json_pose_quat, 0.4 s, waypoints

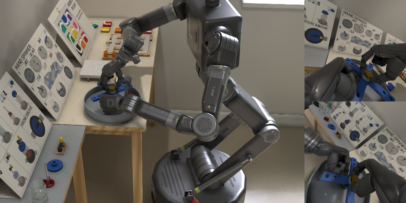R 453 56 107, 0 0 -100, 99 16 0, 24, tips 14 28 124, 25 63 125, 7 71 125, -10 43 56, -22 42 51. L 466 85 75, -15 -85 -50, -98 18 0, 0, tips 21 -42 81, 19 -41 122, 6 -44 74, -10 -41 66, -22 -39 60. Base. Camera 571 1677 1162, -15 -81 -57, -98 18 0
{"right": {"position": [0.453, 0.056, 0.107], "rotation": [0.001, -0.647, -0.762, 0.000], "gripper": 0.024, "thumb": [0.014, 0.028, 0.124], "index": [0.025, 0.063, 0.125], "middle": [0.007, 0.071, 0.125], "ring": [-0.010, 0.043, 0.056], "little": [-0.022, 0.042, 0.051]}, "left": {"position": [0.466, 0.085, 0.075], "rotation": [0.383, 0.555, -0.665, 0.320], "gripper": 0.000, "thumb": [0.021, -0.042, 0.081], "index": [0.019, -0.041, 0.122], "middle": [0.006, -0.044, 0.074], "ring": [-0.010, -0.041, 0.066], "little": [-0.022, -0.039, 0.060]}, "base": [0.000, 0.000, 0.000]}

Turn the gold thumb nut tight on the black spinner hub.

{"right": {"rotation": [0.002, -0.648, -0.761, 0.000], "gripper": 0.040, "thumb": [0.015, 0.021, 0.124], "index": [0.023, 0.074, 0.124], "middle": [0.006, 0.077, 0.125], "ring": [-0.010, 0.041, 0.062], "little": [-0.022, 0.040, 0.055]}, "left": {"position": [0.466, 0.085, 0.074], "rotation": [0.382, 0.556, -0.665, 0.320], "thumb": [0.021, -0.043, 0.081], "index": [0.019, -0.041, 0.121], "ring": [-0.010, -0.040, 0.067]}, "base": [0.001, 0.000, 0.000]}
